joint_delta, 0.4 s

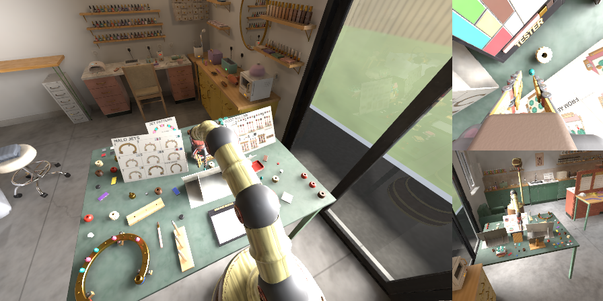R joints -1 47 23 58 0 51 42, 779 13 71, 0 0 -100, -65 -76 0, 27. Torso joints 277. Base. Camera 56 159 950, 63 -29 -72, -41 -91 0

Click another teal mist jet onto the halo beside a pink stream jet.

R504502505502500490496500 B500500500
